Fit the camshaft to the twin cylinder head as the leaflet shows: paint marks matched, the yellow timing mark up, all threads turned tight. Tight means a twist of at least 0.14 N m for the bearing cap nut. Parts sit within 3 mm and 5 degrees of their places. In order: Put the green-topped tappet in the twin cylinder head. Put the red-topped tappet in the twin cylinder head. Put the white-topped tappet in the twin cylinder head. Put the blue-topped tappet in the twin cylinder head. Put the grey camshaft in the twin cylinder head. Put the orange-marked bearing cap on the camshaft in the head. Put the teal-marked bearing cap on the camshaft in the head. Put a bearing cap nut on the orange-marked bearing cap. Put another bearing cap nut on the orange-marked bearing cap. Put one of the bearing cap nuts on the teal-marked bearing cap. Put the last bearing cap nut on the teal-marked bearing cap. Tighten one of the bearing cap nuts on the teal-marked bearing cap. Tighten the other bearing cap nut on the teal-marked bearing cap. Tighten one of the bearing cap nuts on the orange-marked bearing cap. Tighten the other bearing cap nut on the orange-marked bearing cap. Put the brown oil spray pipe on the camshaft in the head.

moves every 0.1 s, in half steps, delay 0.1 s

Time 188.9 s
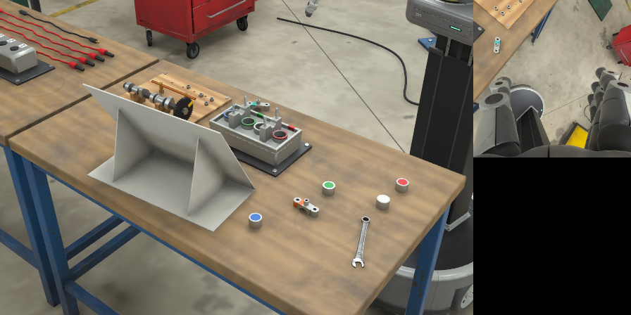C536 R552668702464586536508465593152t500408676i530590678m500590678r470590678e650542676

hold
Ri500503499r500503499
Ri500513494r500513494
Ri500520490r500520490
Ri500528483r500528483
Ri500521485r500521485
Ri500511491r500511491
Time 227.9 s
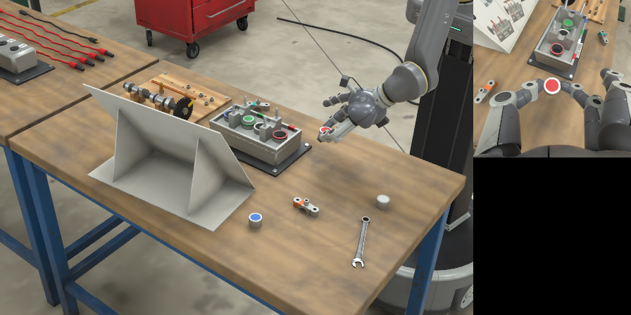C536 R553721587436570531537493593027t500474675i530597675m500524677r470596676e625584600

R404500545500530500500
R411506541500528500500
R437516528500520500500
R465520516499510502500
R486514507499504502500
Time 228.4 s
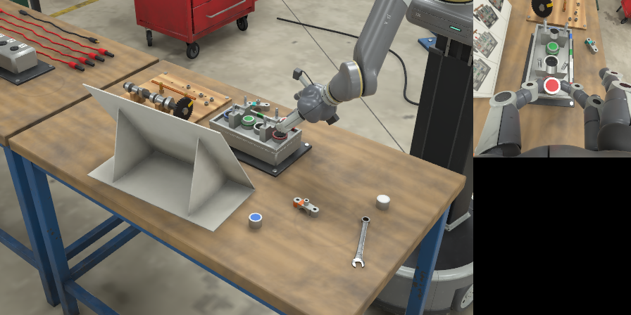C536 R529722598447571547560493579027t500474675i530595676m500524677r470594676e607592604

R495506502
hold
hold
R500500500
hold
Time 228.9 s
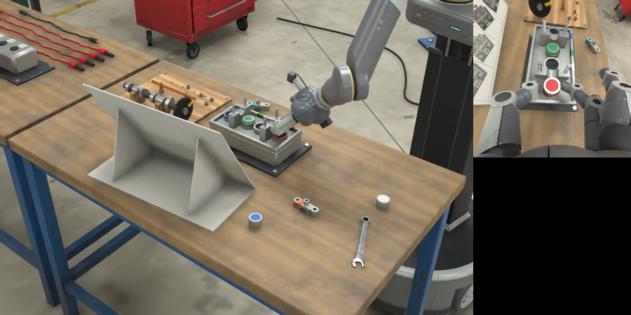C536 R526725599447570548562493578027t500474675i530595676m500524677r470594676e606595603

hold
hold
R500500500501502498500
R499502502
R499506502
R499510502
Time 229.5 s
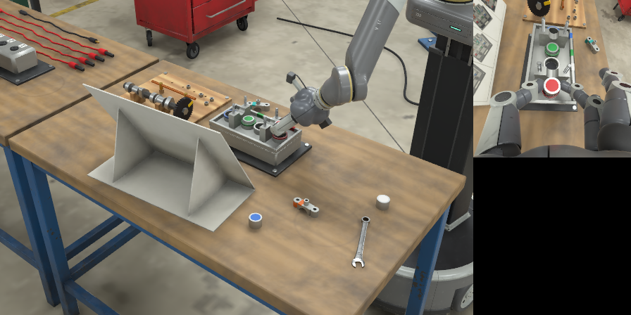C536 R526725600448571548563493578027t500474675i530595676m500524677r470594676e605595603

R500512500
R500512500
R500514500
R501516503t500511496i500499500m500483494
Rt500504499i500499500m500494499
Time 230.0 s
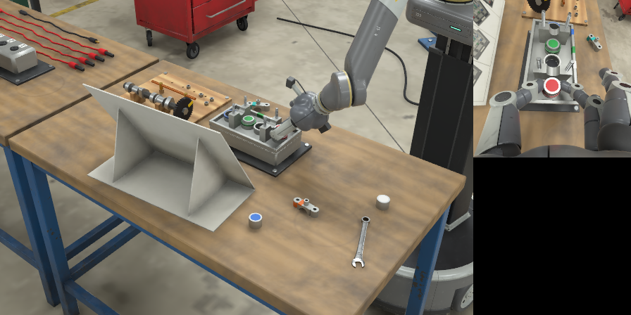C536 R526729600448571548563493578027t500474675i530595676m500524677r470594676e604598602

R500502500t500499500i500501500m500501500
Rt500498500i500501500m500502500
Rt500497500m500503499
Rt500496500m500503500
Rt500496500m500503500
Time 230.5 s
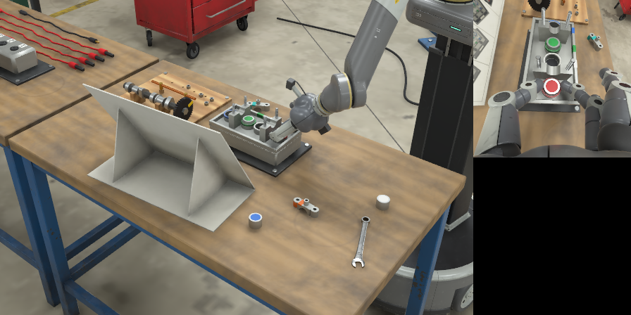C536 R526730600448571548563493578033t500471675i530596676m500527677r470594676e604599602

Rt500496500
Rt500498500
Ri500509495m500501500r500510495
Ri500517491m500501500r500517491
Ri500520488m500502500r500517491
Ri500517488r500516489
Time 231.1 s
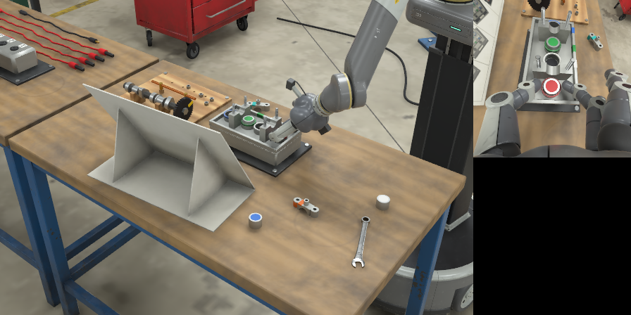C536 R526730600448571548563493578039t500467675i530608670m500530678r470606670e604599602

R501496498i500512490r500514489
R507480494500496500500i500509493r500511491
R515464489500490500500t500496500m500504500
R528464479500478500500r500504497
R539476469500468500500m500503500
